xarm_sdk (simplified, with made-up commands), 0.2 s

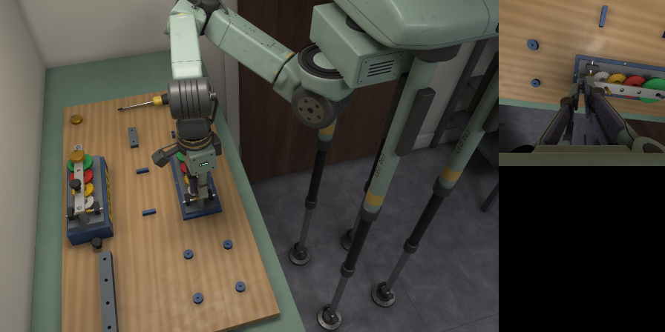R 545 95 94, 0 0 -100, 9 -100 0, 8. Base. Camera 634 658 791, -22 -63 -74, -95 33 1
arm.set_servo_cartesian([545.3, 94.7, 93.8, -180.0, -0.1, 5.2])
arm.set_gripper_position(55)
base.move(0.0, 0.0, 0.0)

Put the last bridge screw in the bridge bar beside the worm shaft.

arm.set_servo_cartesian([546.2, 97.5, 93.8, -180.0, -0.1, -24.3])
arm.set_gripper_position(42)
base.move(-0.1, -0.1, 0.0)
